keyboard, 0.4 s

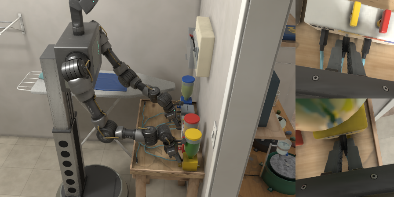R 198 1249 1233, 44 90 -3, -6 0 -100, 11. L 214 1249 1548, 45 89 -3, -7 1 -100, 11. Base. Camera 1298, 1 56 83, 100 -2 0

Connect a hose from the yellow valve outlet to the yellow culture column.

R> d1 x11 L> d7 x11
